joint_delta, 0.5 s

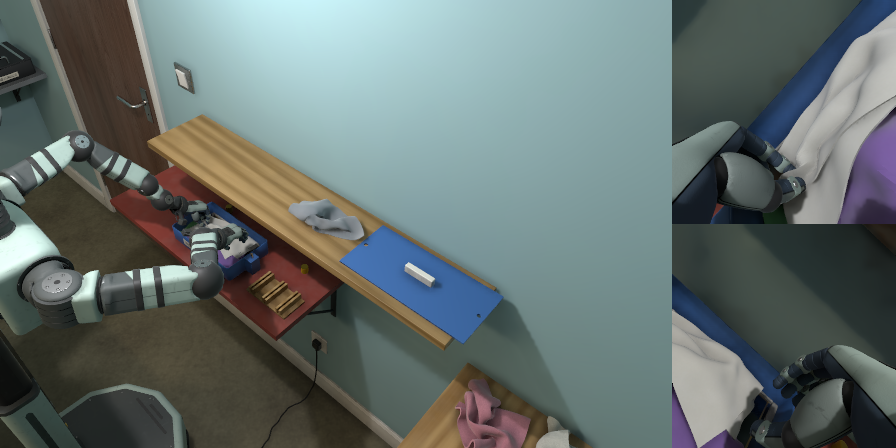R joints 84 34 74 97 26 41 -49, 595 -75 901, 23 21 -95, 97 6 25, 34, tips 13 16 104, 18 62 105, 4 63 106, -11 63 102. L joints 96 18 39 79 19 24 -25, 623 133 825, 10 -9 -99, -99 0 -10, 0, tips 13 -35 104, 13 -48 105, 5 -36 59, -8 -35 52. Torso joints 771. Base. Camera -49 -1132 2116, 53 50 -69, 69 -72 1

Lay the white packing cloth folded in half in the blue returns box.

R500500500499500499500499t500500500i500501500m500500500r500500500 L492488502465498478497500t500500500i500501500m500500502r500501501 B500500500
